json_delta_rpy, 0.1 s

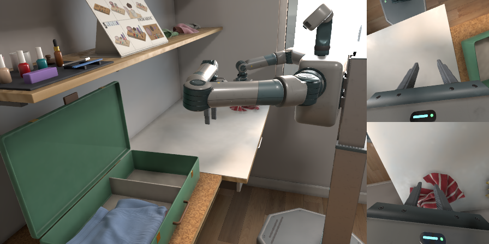R 583 -478 80, -3 -14 -99, 99 -16 -1, 41. L 497 217 209, 0 1 -100, 0 100 1, 61. Base. Camera -111 1386 738, 51 -77 -38, -85 -53 -7

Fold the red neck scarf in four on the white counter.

{"right": {"position": {"x": -0.5, "y": 0.2, "z": -0.9}, "rotation": {"roll": -0.4, "pitch": -0.4, "yaw": -0.4}}}
